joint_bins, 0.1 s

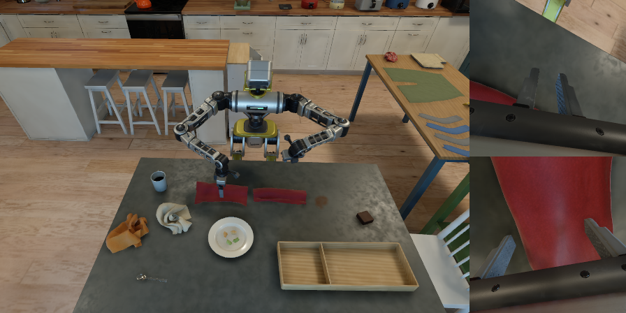R joints 74 42 -91 100 -104 80 -28, 437 -171 24, 0 0 -100, 100 -4 0, 100. L joints 88 49 -88 105 117 -102 -104, 335 184 171, -49 -10 -87, -26 96 4, 26. Torso joints 359. Base. Camera 1450 -19 1210, -73 -6 -68, -7 100 -1

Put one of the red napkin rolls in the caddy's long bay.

127 128 128 127 127 127 128 231 128 128 128 128 128 128 128 60 128 128 128 128
